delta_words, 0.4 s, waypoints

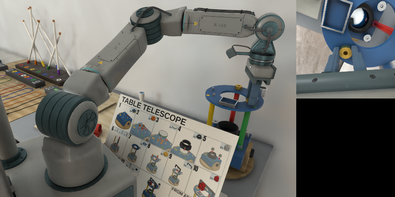R 332 327 648, -1 100 0, 17 0 99, 23. Base. Camera 619, 0 45 89, 100 -1 0

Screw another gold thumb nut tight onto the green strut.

R right 0 ccw 11 open 11 B500500500
